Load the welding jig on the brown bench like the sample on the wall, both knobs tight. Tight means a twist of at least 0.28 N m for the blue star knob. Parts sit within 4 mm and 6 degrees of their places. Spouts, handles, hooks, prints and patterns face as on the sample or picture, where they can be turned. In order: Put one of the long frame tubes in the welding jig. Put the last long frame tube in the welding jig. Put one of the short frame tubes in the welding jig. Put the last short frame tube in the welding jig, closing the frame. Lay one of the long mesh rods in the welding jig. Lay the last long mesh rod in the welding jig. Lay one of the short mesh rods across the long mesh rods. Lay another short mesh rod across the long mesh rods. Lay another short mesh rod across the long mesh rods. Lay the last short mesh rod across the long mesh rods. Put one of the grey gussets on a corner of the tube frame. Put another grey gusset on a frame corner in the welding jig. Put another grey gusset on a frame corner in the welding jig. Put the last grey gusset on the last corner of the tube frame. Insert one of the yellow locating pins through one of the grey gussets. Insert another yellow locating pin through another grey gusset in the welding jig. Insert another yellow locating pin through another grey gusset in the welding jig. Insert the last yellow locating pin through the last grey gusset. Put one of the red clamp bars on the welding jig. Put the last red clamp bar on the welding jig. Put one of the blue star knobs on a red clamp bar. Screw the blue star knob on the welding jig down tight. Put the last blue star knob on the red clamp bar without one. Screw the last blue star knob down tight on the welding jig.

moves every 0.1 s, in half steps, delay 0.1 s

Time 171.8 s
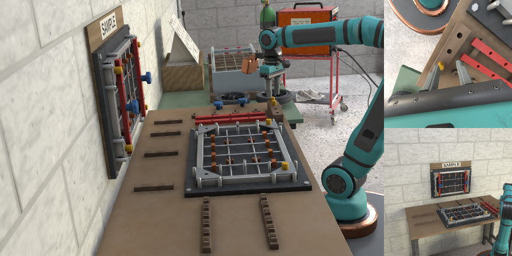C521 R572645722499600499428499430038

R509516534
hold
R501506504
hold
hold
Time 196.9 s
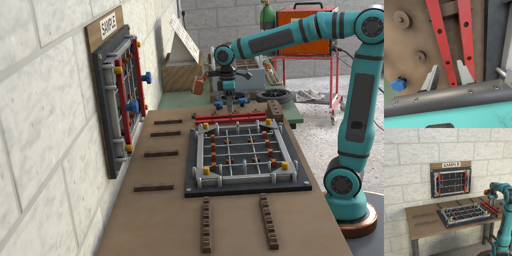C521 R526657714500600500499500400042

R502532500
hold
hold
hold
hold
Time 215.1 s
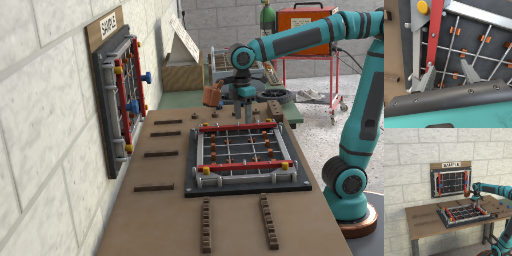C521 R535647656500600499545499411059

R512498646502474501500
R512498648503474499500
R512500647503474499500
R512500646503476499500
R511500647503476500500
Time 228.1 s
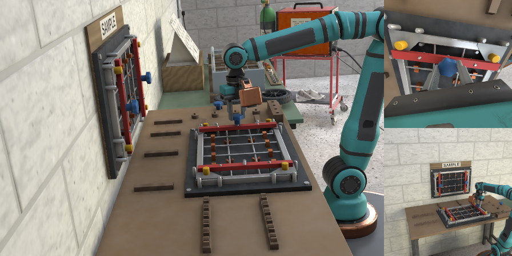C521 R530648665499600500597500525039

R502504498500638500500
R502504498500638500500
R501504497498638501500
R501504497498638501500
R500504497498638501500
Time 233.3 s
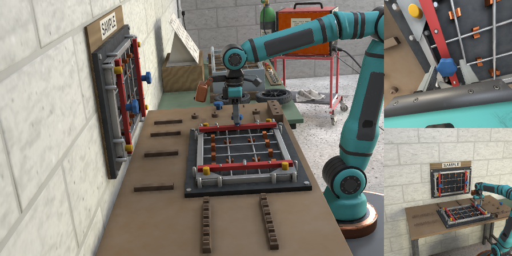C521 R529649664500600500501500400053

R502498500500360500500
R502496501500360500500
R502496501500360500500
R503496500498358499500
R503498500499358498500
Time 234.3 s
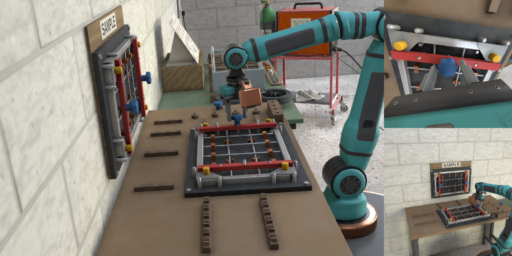C521 R530648665499600500590500543053

R502498501500446500500
hold
hold
hold
hold
R501498499500502500460
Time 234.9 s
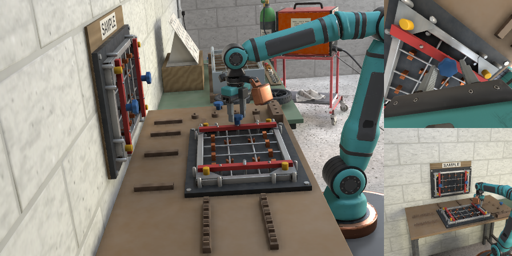C521 R530648665499600500571500570053

R501498499500502500460
R501498499500500500460
hold
hold
hold
R501498499500546500500
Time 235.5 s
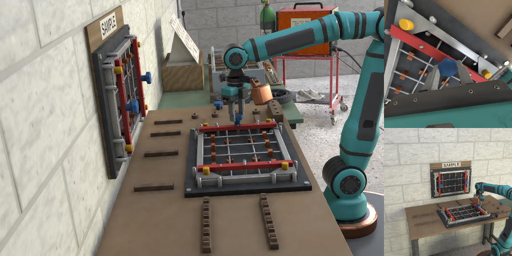C521 R530648665500600500572500570039

R501498499500590500500
R501498499500628500500
R501498498500638500500
R501498498500640500500
R502498498500642500500
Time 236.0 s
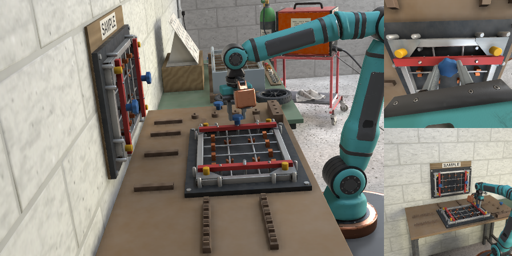C521 R530648665500600501600500509039

R502498498498642500500
R502498498498642500500
R501498497498642501500
R500498497498642501500
R500498497499642501500
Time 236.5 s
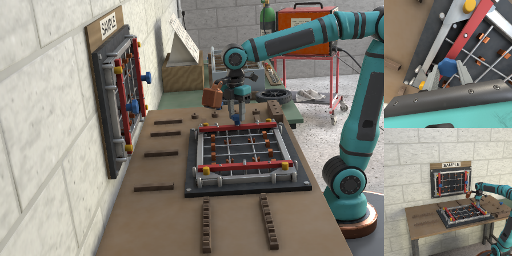C521 R530649665500600500561500421039

R499498497499642502500
R499498497499642502500
R500498498500642502500
R500498498500642502500
R500498498500642502500
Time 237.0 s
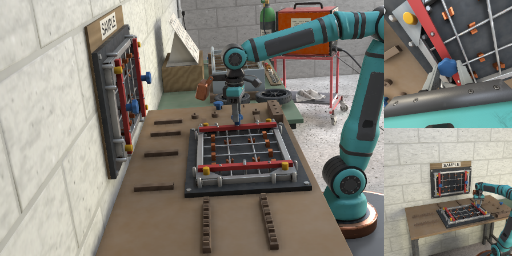C521 R530649665500600500466500406039

R499498498501642502500
R499498498498642501500
R498498499499642502500
R500498500499642502500
R500498500499642502500
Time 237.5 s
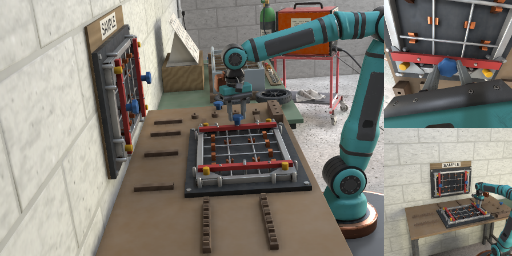C521 R530649665500600500402500479039

R500498500500642502500
R500498500500642500500
R500498500500642500500
R500498500501642502500
R500498500501634502500
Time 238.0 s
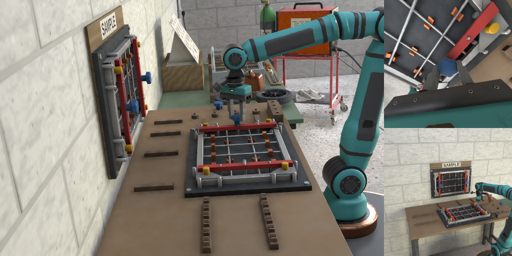C521 R530649665500600500430500571039

R500498500500596500500
R500498500500554500500
hold
hold
hold
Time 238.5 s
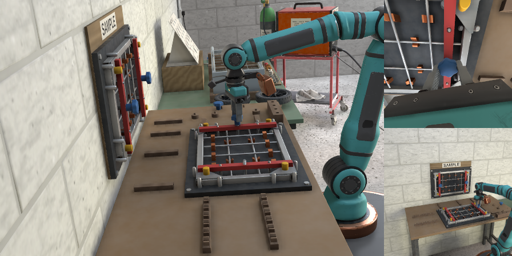C521 R530649665501600500475500597039

hold
R500498500500500502515
hold
hold
hold
hold
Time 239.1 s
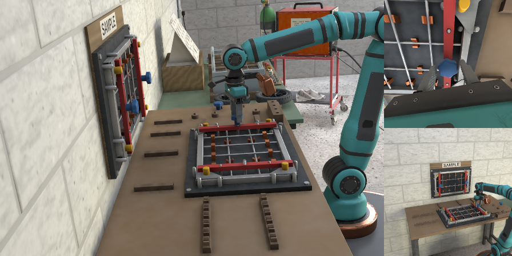C521 R530649665500600500476500597054

hold
R502498500502454500500
R502498500502410500500
R502498501500372500500
R500498500500362500500
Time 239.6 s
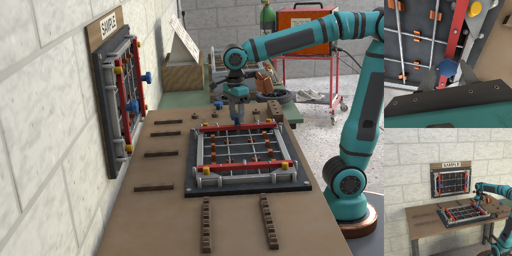C521 R530649665500600500449500586054

R500498500500360500500
R501498499501360501500
R502498499501358502500
R501498497500358500500
R502498498500358500500
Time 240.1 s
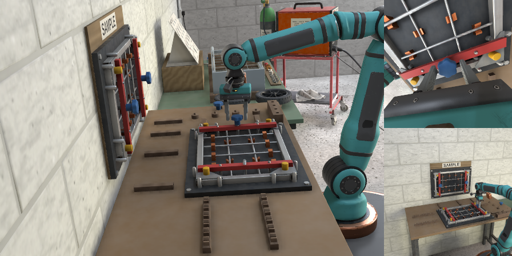C521 R529649665500600500400500504054

R502498498500360500500
R502498499499360502500
R503498499499360502500
R503498500500360500500
R503498500501358502500
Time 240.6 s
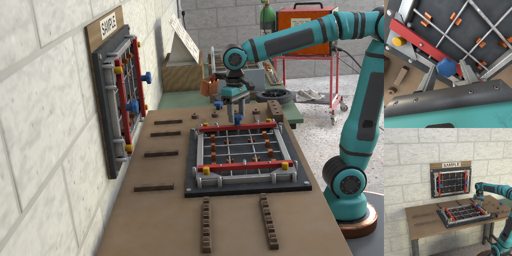C521 R529649664500600500443500418054

R502498499501358502500
R502498499500358500500
R502498500500360500500
R502498500500360500500
R504498501500360500500
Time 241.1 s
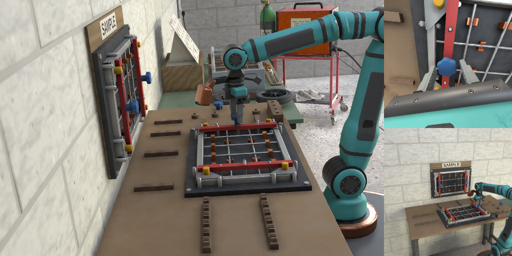C521 R529649664500600501540501408054

R504498500500360500500
R504498501500360500500
R503498500499358498500
R501498502499358498500
R501498502499358498500
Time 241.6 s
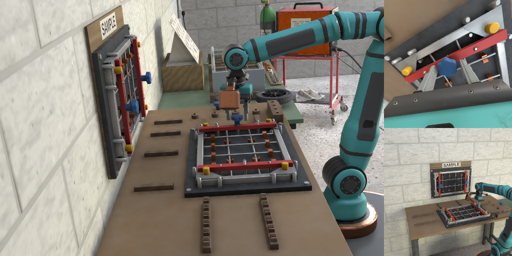C521 R530649664499600500599501484054

R502498502500360500500
R502498500500368500500
R502498501500404500500
hold
hold
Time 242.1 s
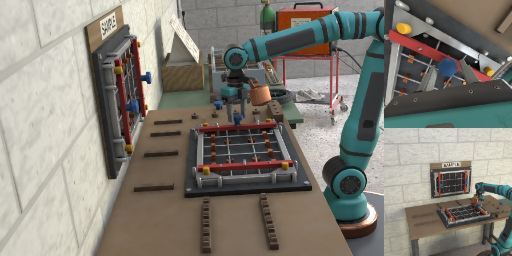C521 R530649665500600500574501567054

R503498500500496500500
hold
hold
hold
R501498499500500500460
R501498499500500500460
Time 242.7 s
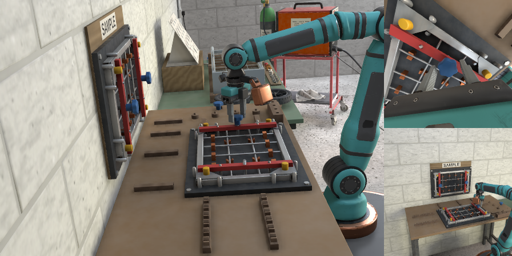C521 R530649665500600500572500570054

R501498499500500500460
R501498501500500500490
R501498501500500500490
R501498501500500500490
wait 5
R501498499501546501500
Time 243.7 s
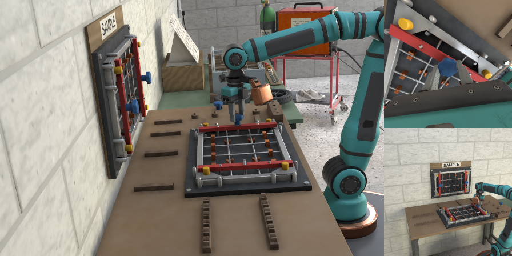C521 R530649665500600500572500570039

R501498499501590501500
R501498499500628500500
R501498498500638500500
R501498498500640500500
R502498498500640500500
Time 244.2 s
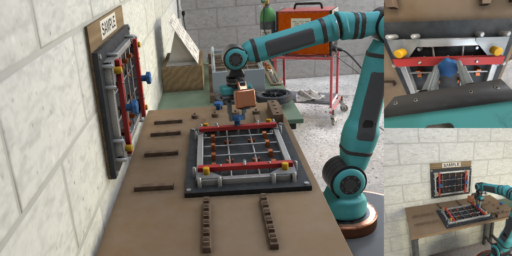C521 R530649665500600500600500509039

R502498498500640500500
R502498498498642500500
R501498497498642501500
R500498497498642501500
R501498499499640501500
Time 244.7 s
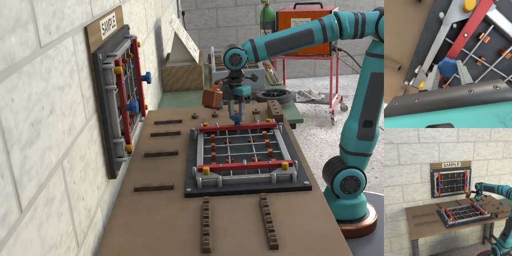C521 R530649665500600500561500420039

R501498498499640502500
R501498498499642502500
R500498498500642500500
R500498498500642500500
R499498498498642501500
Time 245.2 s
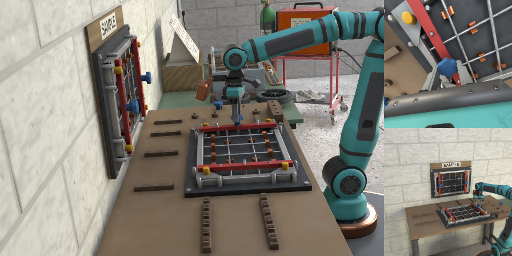C521 R530649665500600500465500406039

R501498497499642503500
R500498497498640501500
R500498497499640502500
R501498498499640502500
R501498498499642502500
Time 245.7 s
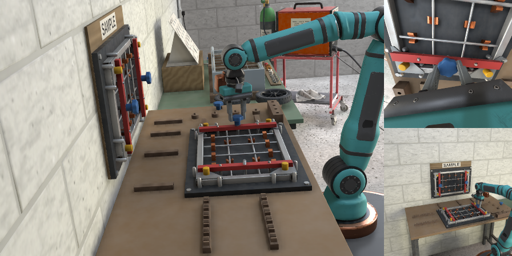C521 R530649665500600500402500479039

R500498498500642502500
R500498498500642502500
R499498498501642502500
R499498498499640503500
R500498500500634503500
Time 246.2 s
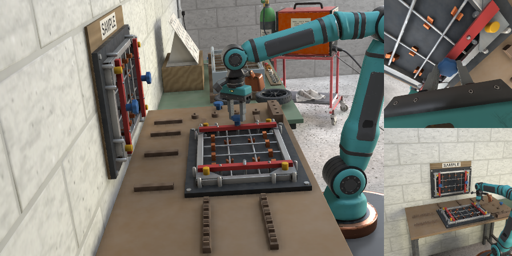C521 R530649665500600500431500572039

R500498500500596503500
hold
R500498500499518502500
hold
hold
